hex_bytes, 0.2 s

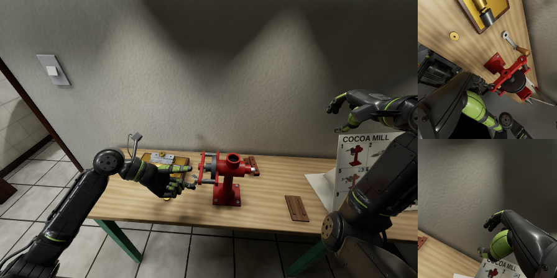R 365 256 398, 3 88 47, 6 -47 88, 46, tips 15 16 124, 24 77 126, 6 77 125, -10 40 66, -21 39 60. L -56 410 305, 100 -1 -8, -2 -99 -16, 72, tips 15 13 123, 13 -105 124, 6 -43 74, -10 -40 66, -22 -39 59. Base. Head 4 40. Camera 605, 0 64 77, 100 0 0

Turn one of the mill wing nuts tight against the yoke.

8018078098008008008638008008008008008008008008008008008008008008009228648068008008003C980080080080D80F80A800800800800800800800800800800800800800800
